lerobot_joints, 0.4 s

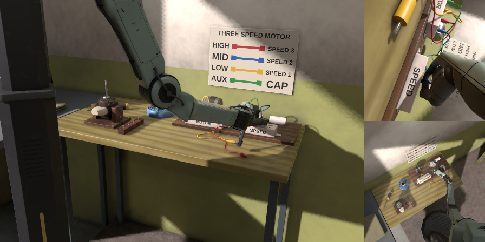R joints -9 17 56 -85 35 2, 741 216 863, 94 10 -32, -7 99 10, 0, tips 19 44 128, 25 66 131, 8 54 76, -14 52 68. Torso joints 741. Base. Camera -87 -927 1330, 36 87 -33, 93 -37 2
{"j1.pos": -8.6, "j2.pos": 16.9, "j3.pos": 55.7, "j4.pos": -84.8, "j5.pos": 34.7, "j6.pos": 2.3, "grip.pos": 0, "thumb_x.pos": 19.5, "thumb_y.pos": 44.0, "thumb_z.pos": 128.1, "index_x.pos": 24.6, "index_y.pos": 66.3, "index_z.pos": 131.2, "middle_x.pos": 8.3, "middle_y.pos": 53.6, "middle_z.pos": 76.4, "ring_x.pos": -13.6, "ring_y.pos": 51.6, "ring_z.pos": 67.6, "t1.pos": 741.0, "forward.pos": 0.0, "left.pos": 0.0, "turn_left.pos": 0.0}

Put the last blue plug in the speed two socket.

{"j1.pos": -8.6, "j2.pos": 16.7, "j3.pos": 55.7, "j4.pos": -85.4, "j5.pos": 34.4, "j6.pos": 2.7, "grip.pos": 0, "thumb_x.pos": 19.5, "thumb_y.pos": 42.9, "thumb_z.pos": 128.1, "index_x.pos": 23.7, "index_y.pos": 66.3, "index_z.pos": 131.2, "middle_x.pos": 8.3, "middle_y.pos": 53.6, "middle_z.pos": 76.3, "ring_x.pos": -13.6, "ring_y.pos": 51.6, "ring_z.pos": 67.5, "t1.pos": 740.0, "forward.pos": 0.0, "left.pos": 0.0, "turn_left.pos": 0.0}
